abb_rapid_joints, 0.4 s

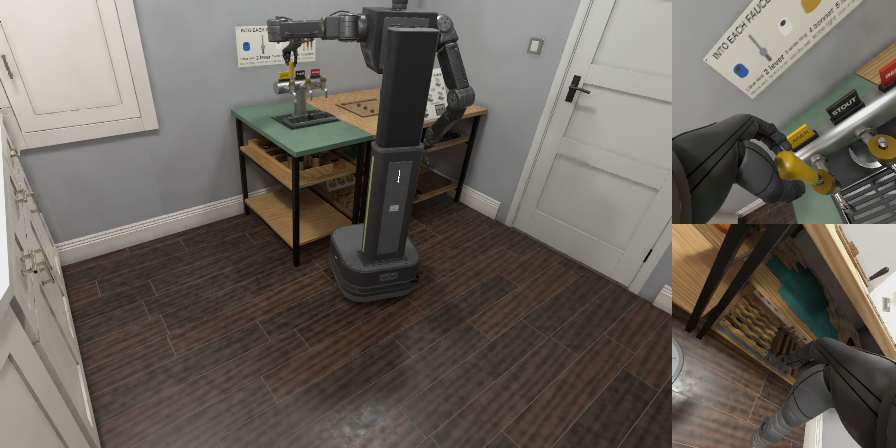R joints -40 13 0 84 1 -11 -2, 163 -299 660, -7 -19 -98, 99 13 -10, 81, tips 13 -10 103, 18 89 104, 3 90 105, -11 90 102, -24 88 86. L joints 77 62 -85 99 48 -71 72, 577 351 1084, 0 0 -100, -89 -46 0, 37, tips 13 -14 105, 20 -64 106, 6 -64 105, -9 -34 55, -18 -33 50. Torso joints 862. Base. Camera -1615 748 1515, 80 -25 -55, -27 -96 5
T_ROB_R: MoveAbsJ [-39.9,12.7,0.2,83.5,1.1,-11.5,-1.7], vmax, fine, tool0;
T_ROB_R: g_MoveTo 80.6;
T_ROB_R: Set_thumb [12.7,-10.4,103.3];
T_ROB_R: Set_index [17.7,89.0,104.2];
T_ROB_R: Set_middle [3.4,89.7,105.3];
T_ROB_R: Set_ring [-10.5,90.0,102.2];
T_ROB_R: Set_little [-23.6,87.9,85.7];
T_ROB_L: MoveAbsJ [77.4,62.4,-84.5,99.3,48.4,-70.9,71.8], vmax, fine, tool0;
T_ROB_L: g_MoveTo 37.2;
T_ROB_L: Set_thumb [12.8,-14.4,104.5];
T_ROB_L: Set_index [20.1,-64.2,105.5];
T_ROB_L: Set_middle [5.6,-64.2,105.2];
T_ROB_L: Set_ring [-8.7,-34.0,55.5];
T_ROB_L: Set_little [-18.4,-33.0,49.7];
Set_torso [862.3];
Set_base [0.0,0.0,0.0];

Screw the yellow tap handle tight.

T_ROB_R: Set_thumb [12.5,-10.3,103.3];
T_ROB_R: Set_index [17.8,89.0,104.3];
T_ROB_R: Set_middle [3.3,89.6,105.3];
T_ROB_R: Set_ring [-10.6,89.9,102.2];
T_ROB_R: Set_little [-23.7,87.8,85.8];
T_ROB_L: MoveAbsJ [77.5,62.3,-84.5,99.1,48.4,-71.0,71.6], vmax, fine, tool0;
T_ROB_L: g_MoveTo 27.5;
T_ROB_L: Set_thumb [12.8,-19.4,104.5];
T_ROB_L: Set_index [20.1,-59.2,105.5];
T_ROB_L: Set_middle [5.6,-59.2,105.2];
T_ROB_L: Set_ring [-8.8,-34.0,55.6];
T_ROB_L: Set_little [-18.2,-33.0,49.7];
Set_base [0.0,-0.1,0.0];
